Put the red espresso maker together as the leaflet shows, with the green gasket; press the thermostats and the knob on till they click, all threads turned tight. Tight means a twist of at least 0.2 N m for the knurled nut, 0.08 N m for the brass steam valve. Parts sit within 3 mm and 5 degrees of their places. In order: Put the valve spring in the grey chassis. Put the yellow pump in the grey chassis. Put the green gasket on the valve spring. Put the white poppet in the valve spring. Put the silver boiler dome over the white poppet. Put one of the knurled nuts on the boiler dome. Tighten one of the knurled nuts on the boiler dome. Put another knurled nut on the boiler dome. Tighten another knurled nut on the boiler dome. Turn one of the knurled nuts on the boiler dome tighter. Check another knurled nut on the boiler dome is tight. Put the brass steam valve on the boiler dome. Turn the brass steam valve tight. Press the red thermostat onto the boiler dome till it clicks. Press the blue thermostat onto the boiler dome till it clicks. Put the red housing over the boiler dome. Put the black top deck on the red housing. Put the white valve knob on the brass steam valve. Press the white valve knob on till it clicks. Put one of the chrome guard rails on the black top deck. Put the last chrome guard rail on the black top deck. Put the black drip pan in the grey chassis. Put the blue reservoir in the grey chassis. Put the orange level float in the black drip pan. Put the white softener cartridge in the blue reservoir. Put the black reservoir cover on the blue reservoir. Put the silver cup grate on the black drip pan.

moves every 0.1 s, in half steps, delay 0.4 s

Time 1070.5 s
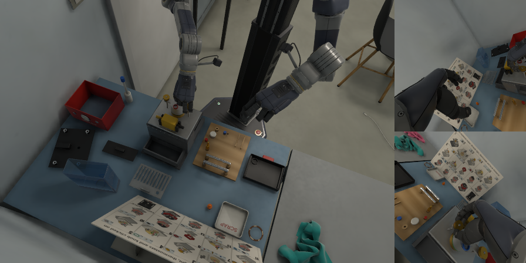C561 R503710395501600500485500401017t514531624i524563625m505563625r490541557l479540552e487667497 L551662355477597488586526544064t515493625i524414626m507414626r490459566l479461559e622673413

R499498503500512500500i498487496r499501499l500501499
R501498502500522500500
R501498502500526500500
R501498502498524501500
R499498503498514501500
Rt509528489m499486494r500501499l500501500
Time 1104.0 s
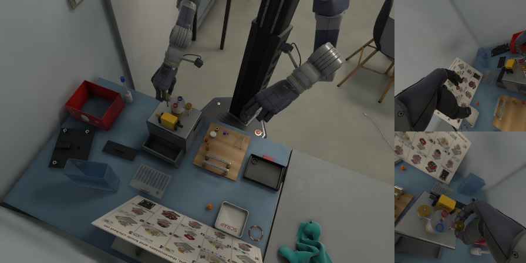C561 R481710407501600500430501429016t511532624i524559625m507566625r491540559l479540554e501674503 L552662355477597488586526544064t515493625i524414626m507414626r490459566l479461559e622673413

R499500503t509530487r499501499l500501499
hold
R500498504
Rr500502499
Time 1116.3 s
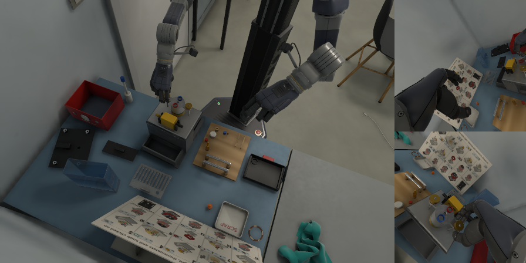C561 R480710408500600500479500402024t515527624i524566625m507566625r490540566l478539559e495672509 L551662355477597488586526544064t515493625i524414626m507414626r490459566l479461559e622673413

Rt501511497i499494498m500492498r500500499l500500499
Rt502521493i498490496m500487496r500500497l501500497
Rt502520493
Rt503522492i498489496m499488495r500500497
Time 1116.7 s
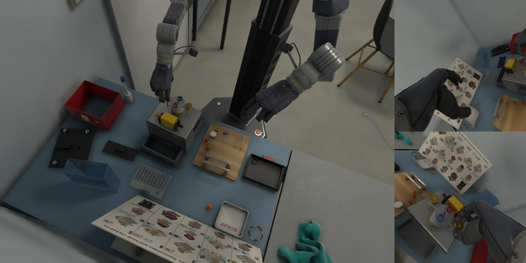C561 R481710407500600500478500402022t515528624i524563626m506567625r490540566l478539559e495672509 L551662355477597488586526544064t515493625i524414626m507414626r490459566l479461559e622673413

Rt503522492r500500497l501500498
Rt503522492l500500498
R499498503500502500500t503523492i498488496m500487495r500500497l500500498
R499498503500514500500t503524491r500500497l500500498
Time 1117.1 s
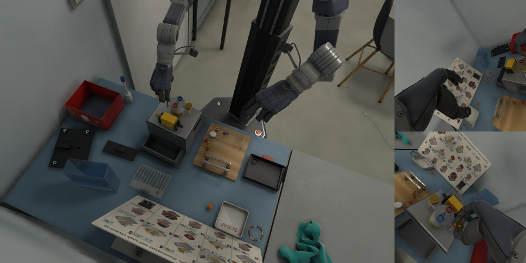C561 R481710407500600500478500402018t515531624i524562625m506564625r490540563l479539557e495672509 L551662355477597488586526544064t515493625i524414626m507414626r490459566l479461559e622673413

R499498503498528501500m500486494l500501498
R499498503498534501500t503528489i498486495m500485493r500501498l500501498
R499498503500534500500t502524491i498489496m500486494l500501498
R499498503500490500500r499501498
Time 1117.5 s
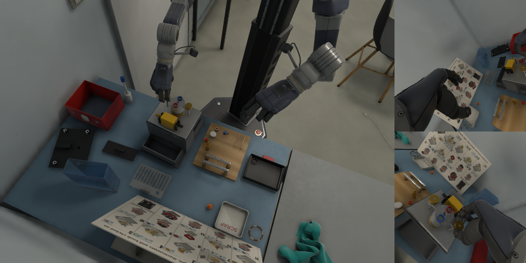C561 R481710407500600500474500404017t515531624i523561625m506564625r491540560l479539554e496672509 L551662355477597488586526544064t515493625i524414626m507414626r490459566l479461559e622673413

Rr499501499l500501499
Rl500501499
hold
Rr500502499
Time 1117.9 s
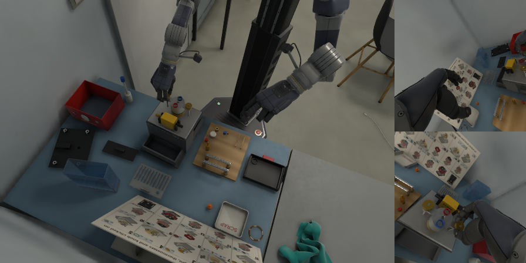C561 R481710407500600500462500407016t515531624i523560625m507565625r490541557l479541552e500674508 L552662355477596488586526544064t515493625i524414626m507414626r490459566l479461559e622673413

Rt500515495i499494498m499491496r500501500
R498498505t500503500i500499500m500498500r500499500
R497498506501498502500t500499500i500501500m500501500
Rt500497500i500502500m500502500r500499500
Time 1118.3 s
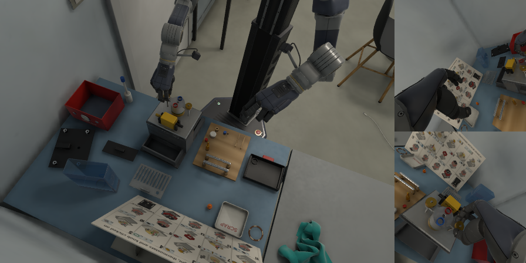C561 R481710407500600500466500406016t516531624i523560625m507565625r490542556l478542551e499673508 L551662355477597488586526544064t515493625i524414626m507414626r490459566l479461559e622673413

Rt500496499i499503499m500503499
Ri499503500m500503500
R499500503500494500500
R499500503500482500500t500499500i500501500m500501500
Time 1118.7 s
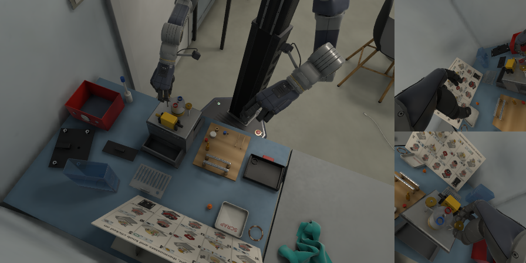C561 R481710407500600500466500406021t516529624i524563625m506567626r490541557l478542551e499673509 L551662355477597488586526544064t515493625i524414626m507414626r490459566l479461559e622673413

R502498503500476500500
hold
R501500502499496498500
Ri500499500
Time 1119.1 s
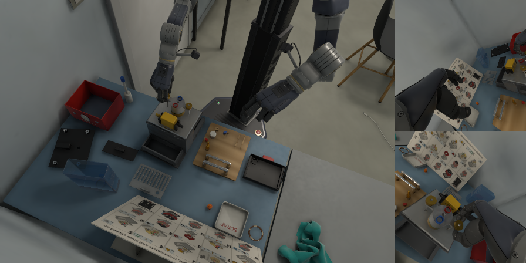C561 R480710408499600500475500403027t516526623i523566625m506569625r490541557l478542551e498673509 L551662355477597488586526544064t515493625i524414626m507414626r490459566l479461559e622673413

Ri500501500r500500502l500499501
Rt500499501l501498502
hold
Rt499499501i500501500r500498503l501498503
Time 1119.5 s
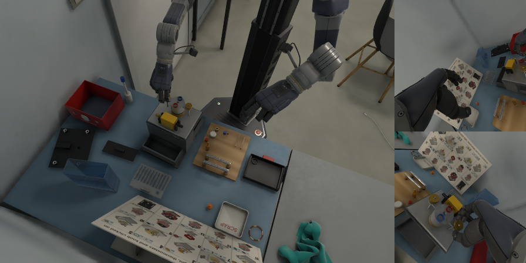C561 R480710408500600500479500402027t516526623i523566625m506569625r490541557l478541551e496672509 L551662355477597488586526544064t515493625i524414626m507414626r490459566l479461559e622673413

Rm500499500r500499506l500499505
Rt499505500i500496500m500495500r500500507l500500506
hold
Rt500505500m500495500
Rt500504500i501500500m500499500
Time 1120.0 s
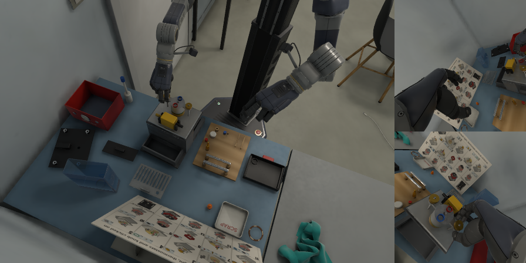C561 R480710408500600500479500402029t515525625i523568625m506569625r490539562l479539556e496672509 L551662355477597488586526544064t515493625i524414626m507414626r490459566l479461559e622673413

Rt500504499i500498500m500498499
R500498504t502516495i499492498m499492497r500500498l500500499
Rt503528489i498486496m499486494r500500497l501500497
R499500503500502500500t503531486i498484494m499483492
Rt504531486i497483494m500482492r500500497
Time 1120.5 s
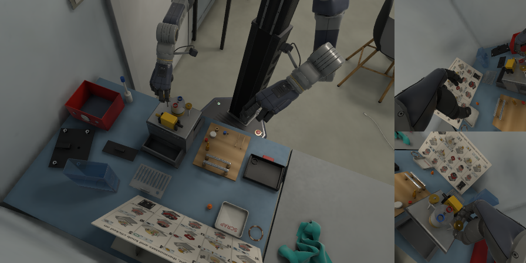C561 R480710408500600500479500402021t515530625i524565625m506566626r490540566l479539559e496672509 L551662355477597488586526544064t515493625i524414626m507414626r490459566l479461559e622673413

Rr500500497l501500498
Ri497484494l500500498
Rr500500497l500500498
R499498503l500500498
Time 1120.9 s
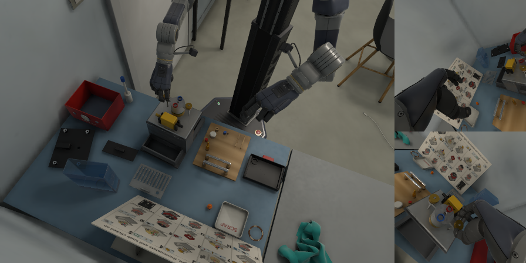C561 R480710408500600500478500402017t515532624i524563625m507565625r490540562l479539556e497672509 L551662355477597488586526544064t515493625i524414626m507414626r490459566l479461559e622673413

Rr500501497l500501498
hold
hold
R501498502498524501500r499501498l500501499
R501498502498544501500e527512491
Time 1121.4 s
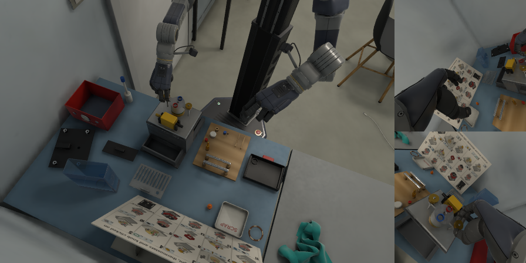C561 R480710408500600500478500402017t515532624i524563625m507564625r490540558l479540553e496672509 L551662355477597488586526544064t515493625i524414626m507414626r490459566l479461559e622673413

R499498503500550500500
R498498501501552502500r500502499l500501499
R498498501501552502500
R498498504500550500500t510532486i497487495
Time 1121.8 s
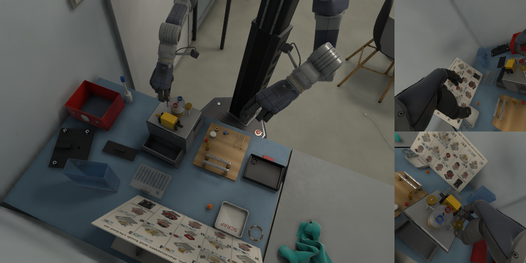C561 R480710408500600499462499407017t513532624i524562625m508565625r490541557l478541552e500674509 L551662355477597488586526544064t515493625i524414626m507414626r490459566l479461559e622673413

R494498506500538500500
R494498506500526500500t511531486m497480491
R495498507500520500500
R495498507500518500500
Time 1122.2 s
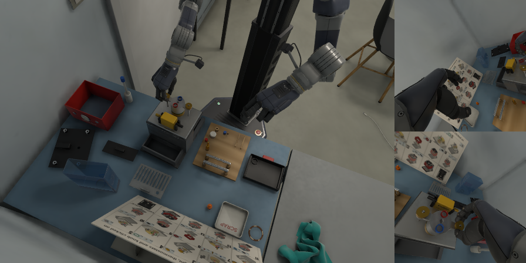C561 R481710407500600500428500431016t511532623i524560624m508566626r490543556l478542551e503675504 L552663355477597488586526544064t515493625i524414626m507414626r490459566l479461559e622673413

R495498507501518502500
R500498504500496500500
hold
hold
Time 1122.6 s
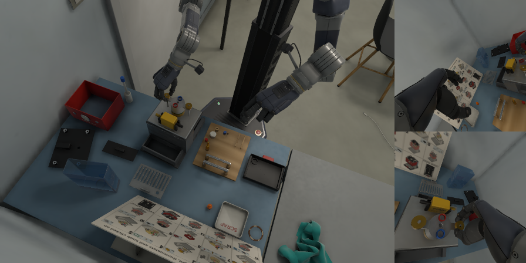C561 R481710407500600499419499442016t515532624i524560624m507566626r490543556l478542551e503675501 L551662355477597488586526544064t515493625i524414626m507414626r490459566l479461559e622673413

hold
Rt504530487
Rt503522492i498491497m499486494
R498498505t501506498i500498499m500496498
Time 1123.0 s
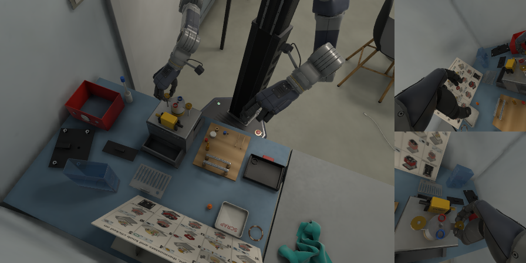C561 R481710407500600499421499439015t517533623i524560624m507565626r490543556l478542551e503675502 L551662355477597488586526544064t515493625i524414626m507414626r490459566l479461559e622673413

R497498506502500499500t500499500i500501500m500501500
Rt500498500i500502500m500502500
Rt500497500i500503500m500503500
Rt500497500i500503500m500504500
R498500504500496500500t500497500i500503500m500503500
R499500503500490500500m500501500
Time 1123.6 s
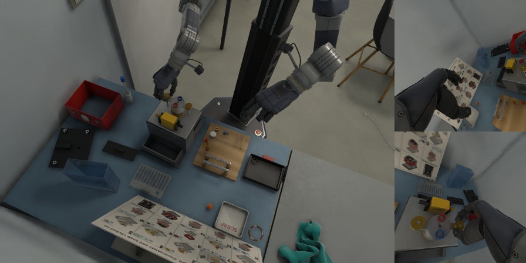C561 R481710407500600500421500439020t517530624i524563625m507567626r490543556l478542551e503675501 L551662355477597488586526544064t515493625i524414626m507414626r490459566l479461559e622673413

R502500503500480500500t500498500m500499500
R504500502500454500500r500499502l500499501
R502500503500430500500t499498500i499501500r500498506l501498505e493498532
R500498504500420500500r500499504l500499503
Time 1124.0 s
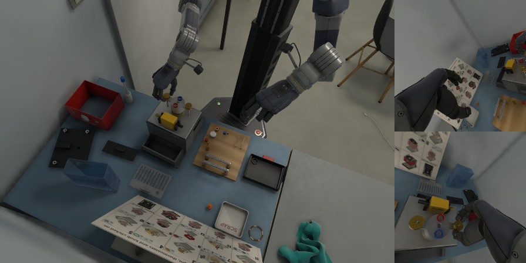C561 R480710407500600500422500437026t517527624i524566625m507571626r490543556l478542551e503675502 L551662355477597488586526544064t515493625i524414626m507414626r490459566l479461559e622673413

R498498505499426498500i500502501m500499500r500497504l501498505
R499498503497456499500r500498504l500500503
Ri500501500
R504500502500498500500t499500501l500500502
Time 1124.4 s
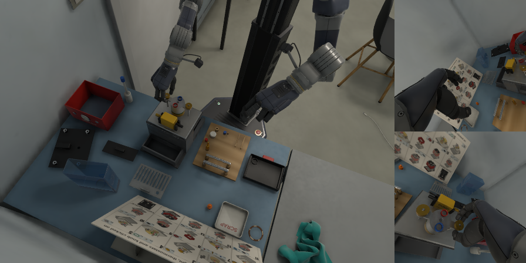C561 R480710408500600501453500412028t516525624i524567625m507570626r490541559l478540554e501674508 L551662355477596488586526544064t515493625i524414626m507414626r490459566l479461559e622673413

R502498503r500500502
hold
Rr500501501l501500501
Rr500501501
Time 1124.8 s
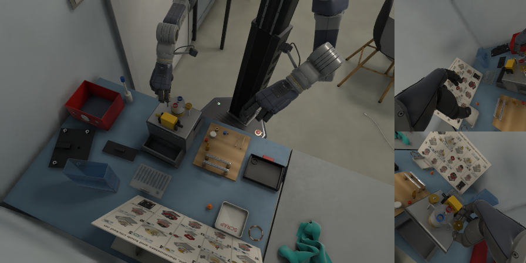C561 R480710408500600500478500402029t516525624i524569625m506569626r490539564l478540557e498673509 L551662355477597488586526544064t515493625i524414626m507414626r490459566l479461559e622673413

R501500502
hold
hold
hold
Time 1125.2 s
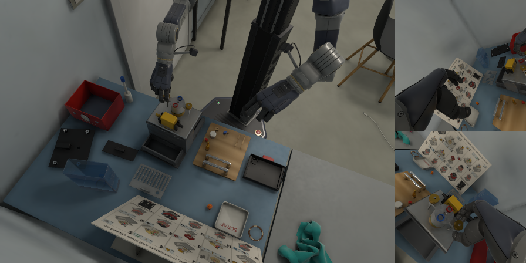C561 R480710408500600500478500402029t515525625i524569625m506569626r490540565l479540559e498673509 L551662355477597488586526544064t515493625i524414626m507414626r490459566l479461559e622673413

hold
Rt500506500i500496501m500494500
hold
Rt500506500i500495500m500494500
Rt500506499i500493499m500499499
Rt500502499i500497499m500497499
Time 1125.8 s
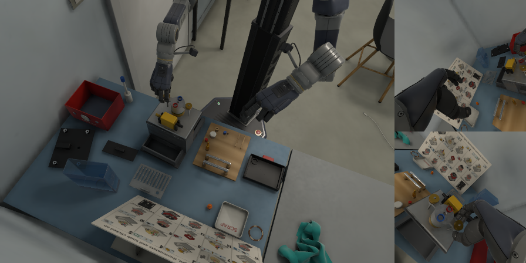C561 R480710408500600500478500402025t515527625i524567626m507567626r490540566l479540559e498673509 L551662355477597488586526544064t515493625i524414626m507414626r490459566l479461559e622673413

R500500504500502500500t501515495i499492498m499491496r500500499l500500499
Rt503526491i498488496m499485494r500500497l500500497
Rt503528489i498486495m499484493
Rt502525491m499485494r500500497
Rr500500497l501501498
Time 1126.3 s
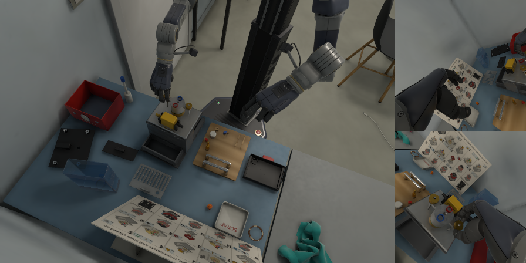C561 R480710408500600500478500402021t515530625i524564626m507566626r490540566l479540559e498673509 L551662355477597488586526544064t515493625i524414626m507414626r490459566l479461559e622673413

Rm500485494l501501498
R498498504500502500500t502528488i497487495m500484493r500500497l500501498
Rt503532486i497485495m500482492r500500497l500500498
Rt503535484i497483494m499481491l500500498
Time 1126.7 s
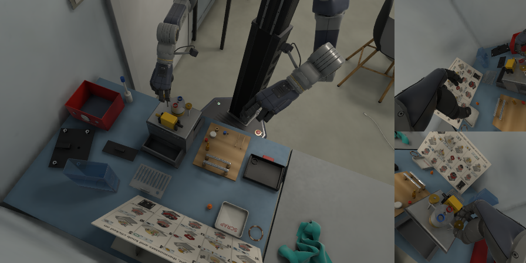C561 R480710408500600500478500403017t516532624i524562625m505565626r490540562l479540555e498673509 L551662355477597488586526544064t515493625i524414626m507414626r490459566l479461559e622673413

Rt503534484m499480491r500501498l500500498
Rr500501498l500501498
R498498504500502500500
R497498502500518500500
R497498502500534500500r499501499
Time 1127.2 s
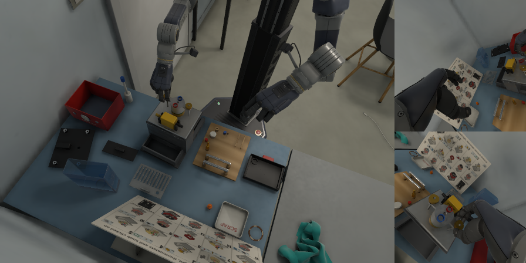C561 R481710408500600500477500403015t516533624i525561625m504565626r490541558l479541552e498673509 L551662355477597488586526544064t515493625i524414626m507414626r490459566l479461559e622673413

R498498504500540500500
R498498504500542500500
R497498502501542502500m501480490r500502499e506502487
R495498503501542502500
R495498503500542500500
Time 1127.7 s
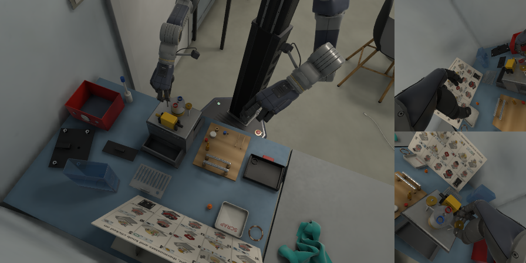C561 R481710408501600500458500409015t513533624i526561625m504564626r490541556l478542551e503675508 L551662355477597488586526544064t515493625i524414626m507414626r490459566l479461559e622673413

R494498506498540501500t511533485i495486494m502479490
R494498506499526503500
hold
Rt514533484
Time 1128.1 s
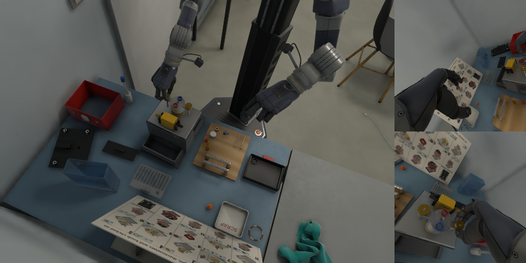C561 R481710407501600500435501424014t509533623i526559625m503565626r490543556l478542551e504675504 L552662355477597488586526544064t515493625i524414626m507414626r490459566l479461559e622673413

hold
hold
R499498503502500499500t506518494i498491497m499489496
R501498502t498500500i500499500m499500500
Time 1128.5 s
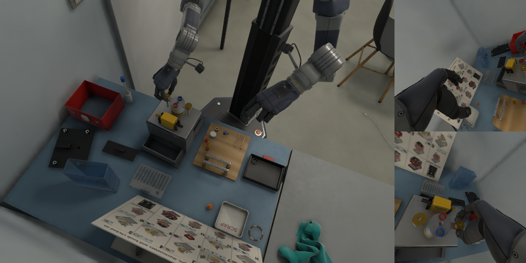C561 R481710407500600499424499435015t509533624i525561625m506565626r490543556l478542551e504675503 L552663355477597488586526544064t515493625i524414626m507414626r490459566l479461559e622673413

Rt498499500i500501500m500502500
Rt499498500i500502500m500503500
R500500504500498500500t500498500i500503500m500504500
Rt502494500i500506500m500506500r500499502l500499501
